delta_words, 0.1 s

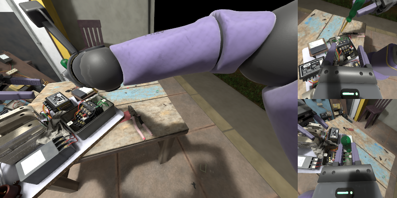R -200 125 250, -74 30 60, 50 -34 80, 20. L -317 161 218, 84 34 42, 45 0 -89, 55. Camera 935, 0 68 74, 100 0 0

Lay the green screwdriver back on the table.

R right 18 down 11 away 1 tipaway 8 ccw 4 tipright 2 close 19 L left 3 up 2 near 1 tipaway 0
